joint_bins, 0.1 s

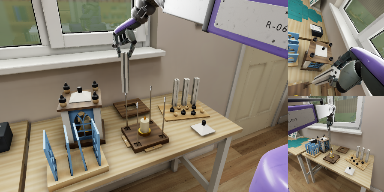R joints -12 99 144 24 -72 -42, 707 222 377, -2 -2 -100, 61 79 -3, 20, tips 15 28 122, 24 62 123, 7 63 123, -8 28 70, -16 29 62. Torso joints 708. Base. Camera 20 427 550, 82 -35 -44, -38 -92 1

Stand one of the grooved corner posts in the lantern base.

128 125 128 128 131 127 14 128 128 128 128 128 128 128 128 128 128 128 128 128 128 128 128 128 128 128
